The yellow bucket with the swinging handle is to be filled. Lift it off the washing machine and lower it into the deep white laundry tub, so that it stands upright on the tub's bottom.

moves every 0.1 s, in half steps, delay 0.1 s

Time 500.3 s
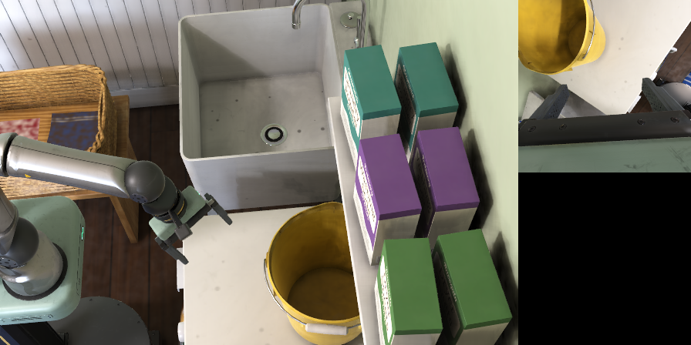C558 R452836416539592493424528441110e340777436

hold
R509504496497500501500
R521512486493498501500
R541524474488498501500
R559532461481498501500
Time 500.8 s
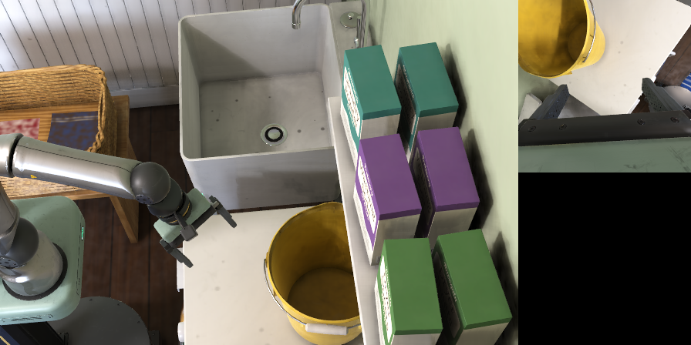C558 R456837414539592490424525440110e343778436

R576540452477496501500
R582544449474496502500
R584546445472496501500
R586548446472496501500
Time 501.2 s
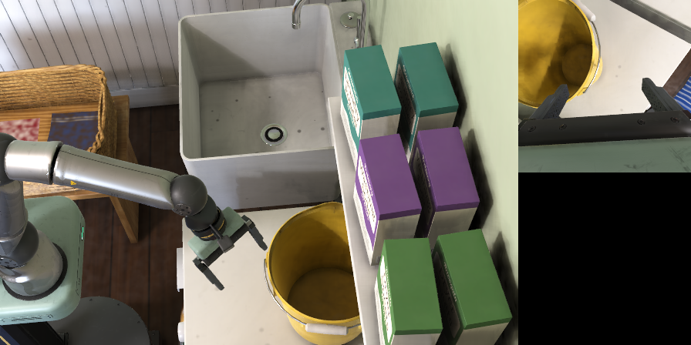C558 R470845405538590477426515435110e359781435

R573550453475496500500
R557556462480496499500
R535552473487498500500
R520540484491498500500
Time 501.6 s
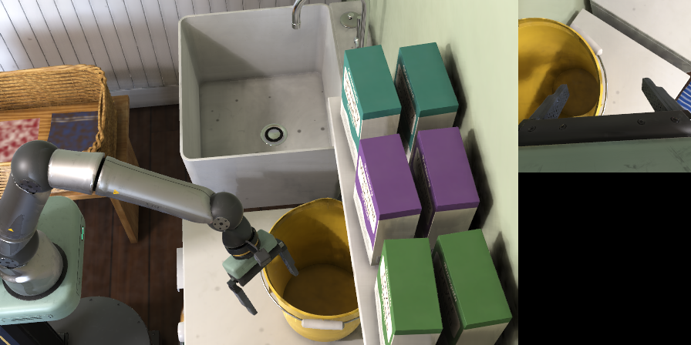C558 R487858395538584462428502431110e377787434

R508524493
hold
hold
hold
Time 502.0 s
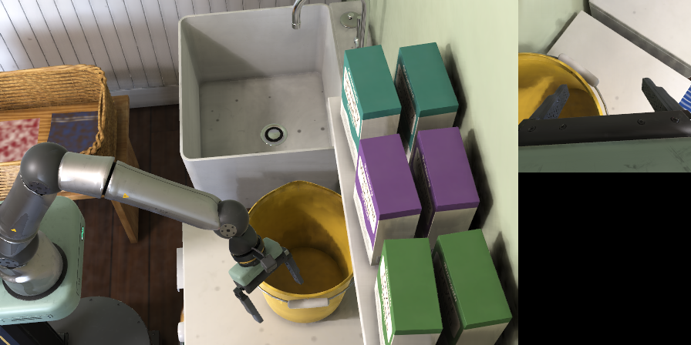C558 R489862393539583460428500430110e381789434

R498510508505498496500
R495520513509496491500
R491526518513496489500
R489532524515494485500
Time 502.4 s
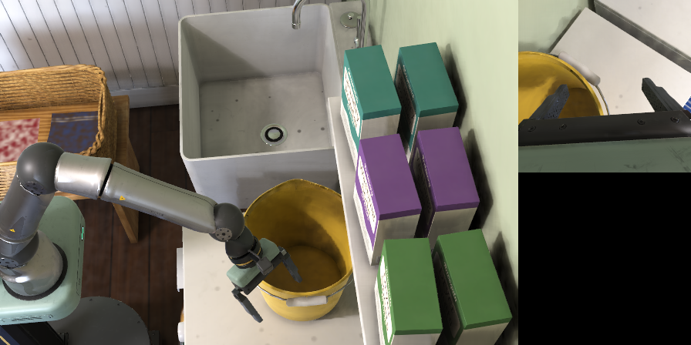C558 R488865395543583464430506429110e379789434

R491534525516492483500
R490532522515492485500
R492528519513494489500
R494518515510496490460
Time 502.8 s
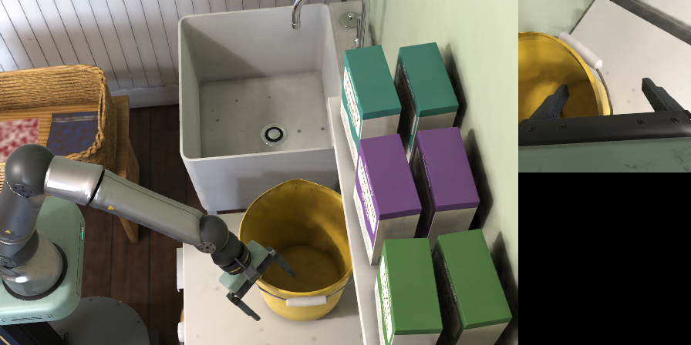C558 R486872400553581475434520427110e375786432

R497510510506498494460
R499506502503500499460
R502504501500500500460
R500500500500500500460
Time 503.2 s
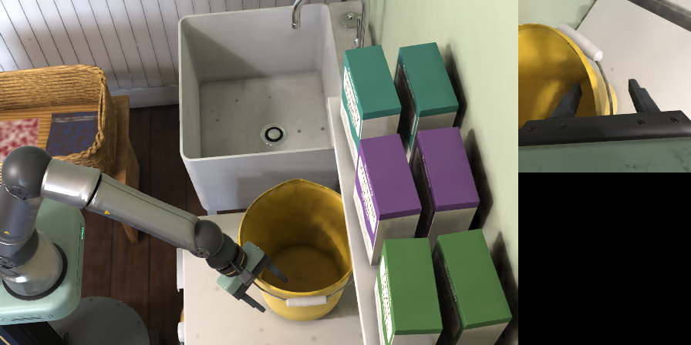C558 R485875402557580480437527428070e373786430

R500500500500500500460
R500500500500500500460
R500500500500500500463
hold
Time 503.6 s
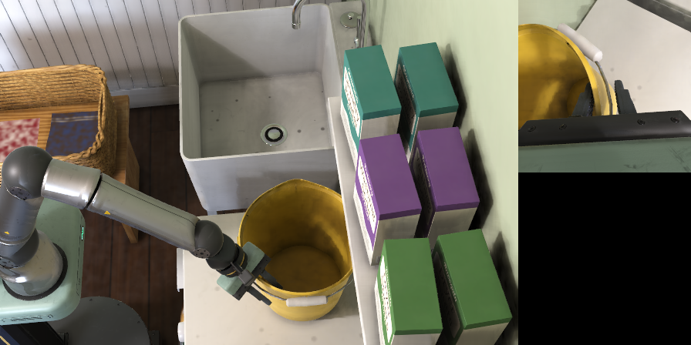C558 R485875402557580480437527427022e373786430

R501500498500500500500
hold
hold
hold
R500484500
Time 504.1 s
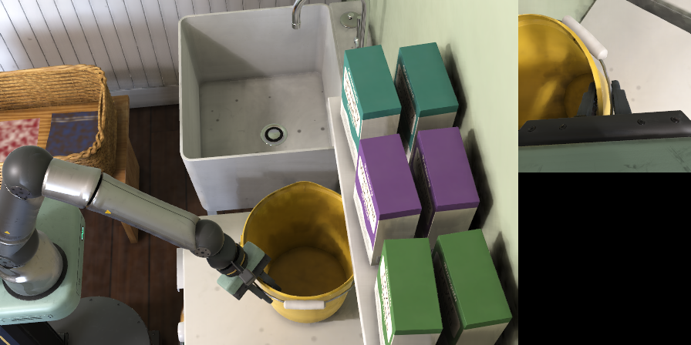C558 R485875402556580479437526427020e374786431

R500466500
R499444502
R501434503
R502442501
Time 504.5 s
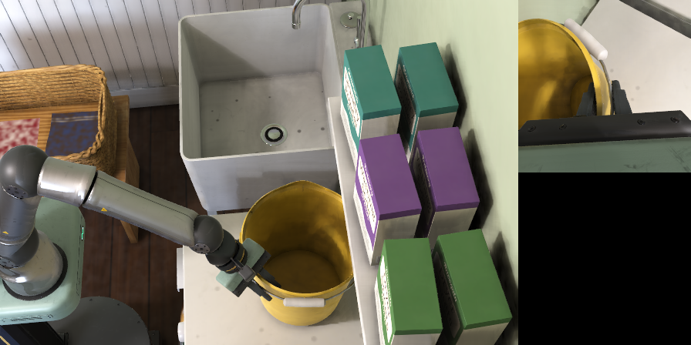C558 R485869402556580479436525427021e371785430

R500462500
R500480500
R499490502
hold
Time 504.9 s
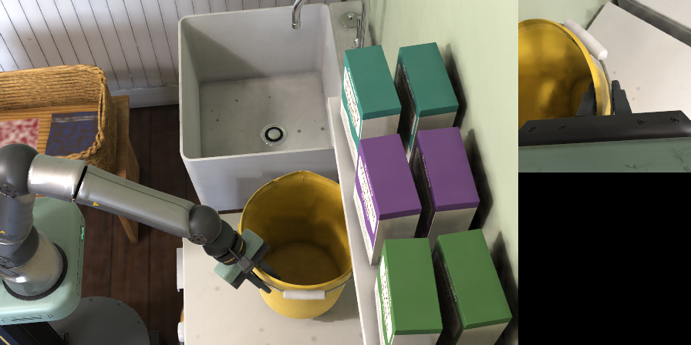C558 R485860402556580479436525427021e368784431

R501498503504500497500
hold
R500498500
R499498502503500495500
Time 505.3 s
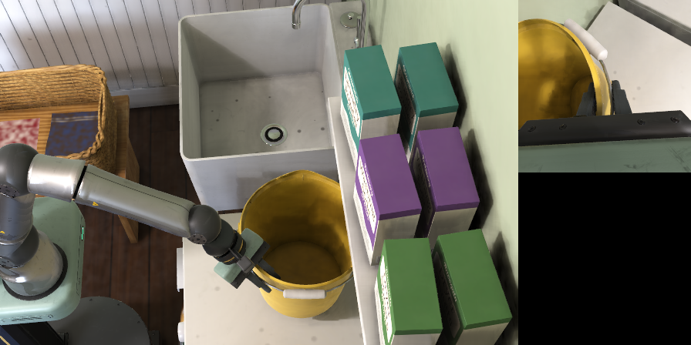C558 R485860402556580480437526427021e368784430

R497498519505496496500
R494498540504492497500
R494498567503488499500
R491498588504486497500
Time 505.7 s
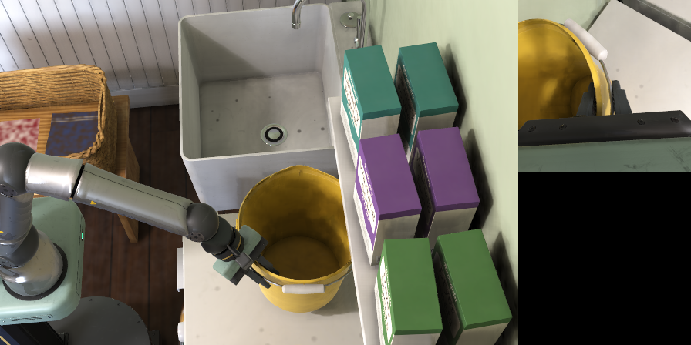C558 R485860406557580482439527426021e367783431

R488498603504482497500
R489498610502480496500
R489498614504480497500
R486498615504480497500
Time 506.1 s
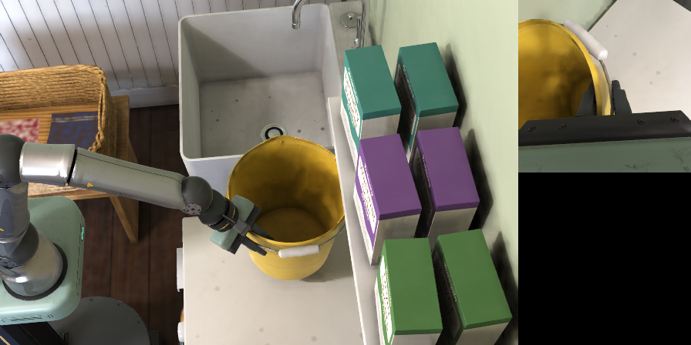C558 R482860427560580489449527418021e362781435

R485498612504480497500
R487498613504480497500
R487498613503478499500
R487500613505478498500
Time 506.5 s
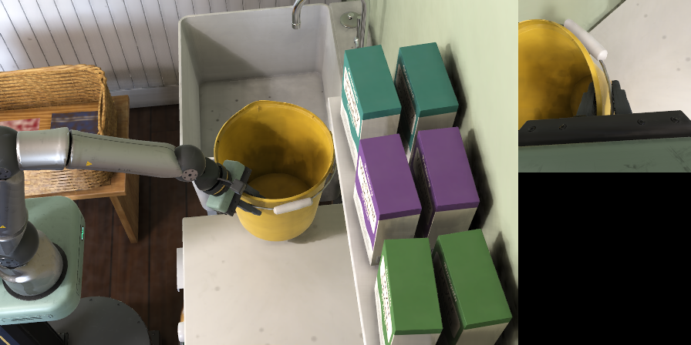C558 R479860449561579498461528412021e360781439

R487500613505480498500
R487498613504480497500
R486496615504480497500
R485498612505480498500
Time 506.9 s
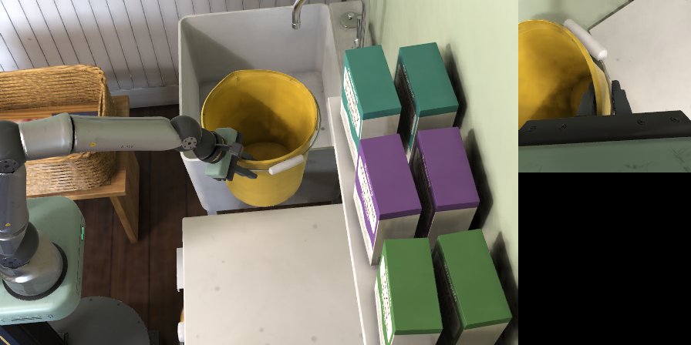C558 R476860474561579508475528407021e361781443

R485500612504480500500e517508527
R487498613503478499500
R485498617504478497500
R485498612505480498500
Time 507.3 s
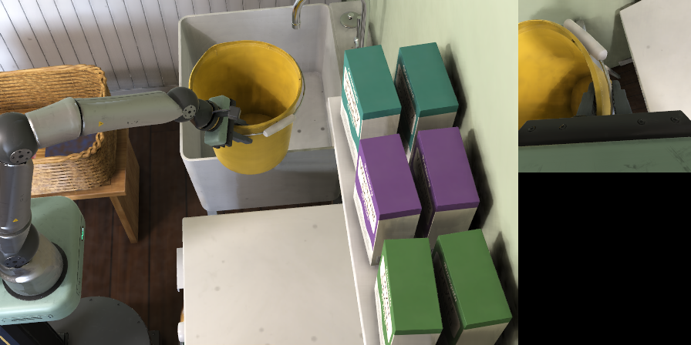C558 R472860502558579519493528404021e364783448

R485498612505480498500
R484500614505480498500
R486506611504480500500
R487516609504478500500
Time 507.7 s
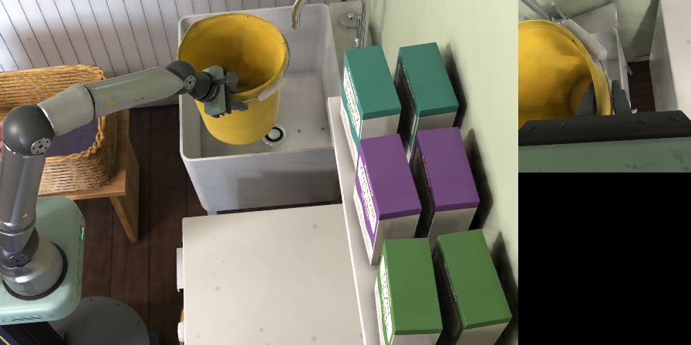C558 R469861527555578528507529405021e370786455

R493538598505478498500
R499562583504480500500
R506584556504482500500
R514598528504486500500
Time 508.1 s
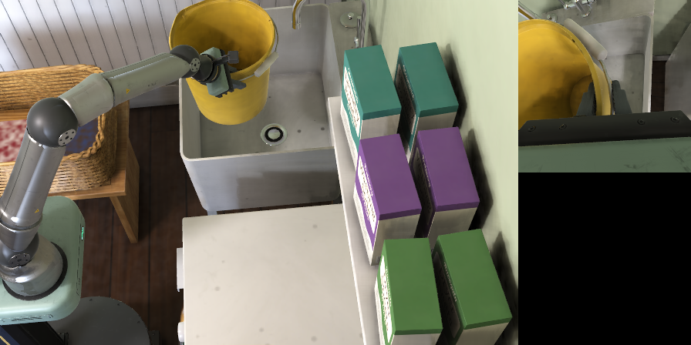C558 R467869549550578537522529407021e379793464

R518604517504490502500
R523604517504492502500
R526602523504492502500
R531598526502494501500
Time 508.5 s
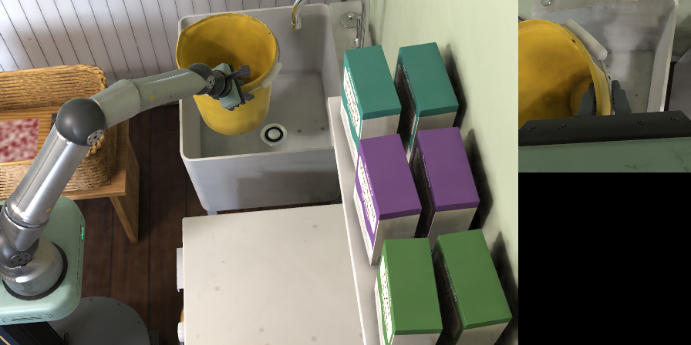C558 R471892554547578541531530410021e390803471

R538596531503496499500e552574539
R539594537504496500500e551582536
R541592538504496502500e553592533
R542590536504496502500e549596526
